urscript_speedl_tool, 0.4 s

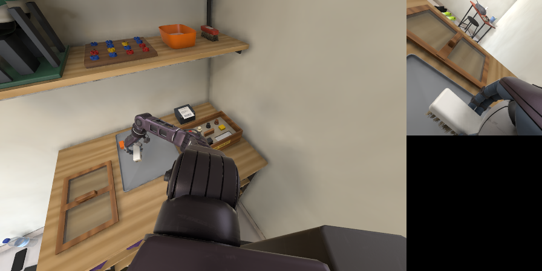R -350 588 407, 0 100 1, -95 0 -31, 29, tips 13 17 104, 20 59 105, 6 60 105, -8 35 47, -18 35 42. Base. Head -83 49. Camera 684, 0 75 66, 100 0 0

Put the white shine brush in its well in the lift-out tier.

speedl(in_tool([0.006, -0.178, -0.106, 0.00, 0.02, 0.57]), a=5)
rq_move(209)
set_thumb([0.000, 0.000, 0.000])
set_index([0.000, 0.000, 0.000])
set_middle([0.000, 0.000, 0.000])
set_ring([0.000, 0.000, 0.000])
set_little([0.000, 0.000, 0.000])
set_base([0.000, 0.000, 0.000])
set_head([0.00, 0.00])
